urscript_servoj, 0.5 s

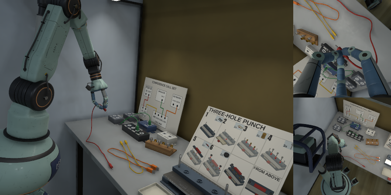R joints -60 10 126 -39 49 -32, 244 269 193, 28 -21 -94, -45 83 -32, 1, tips 0 -6 143, 10 1 144, -10 1 144. Torso joints 257. Base. Camera 242 -911 539, 19 95 -23, 98 -18 7
servoj([-1.0496, 0.1813, 2.1993, -0.6725, 0.8542, -0.5554])
rq_move(253)
set_thumb([0.000, -0.006, 0.143])
set_index([0.010, 0.001, 0.144])
set_middle([-0.010, 0.001, 0.144])
set_torso([0.257])
set_base([0.000, 0.000, 0.0000])

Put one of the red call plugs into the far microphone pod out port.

servoj([-1.0742, 0.2186, 1.9423, -0.2648, 0.8471, -0.8815])
rq_move(254)
set_thumb([0.000, 0.003, 0.137])
set_index([-0.010, -0.005, 0.132])
set_middle([0.010, -0.006, 0.132])
